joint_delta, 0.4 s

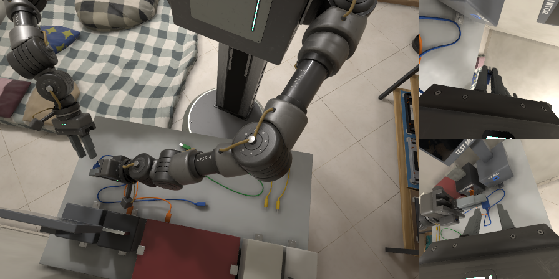R joints 71 54 -79 110 -43 -18 -55, 596 -226 160, 53 47 -70, 25 -88 -40, 37. L joints 85 -1 -122 69 3 -2 8, 632 -181 130, 32 -81 -49, 19 -45 87, 10. Torso joints 758. Base. Camera 632 200 885, -31 -16 -94, -45 89 0

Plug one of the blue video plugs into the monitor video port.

R493518507502511521496500 L466476506404550610459490 B500500500
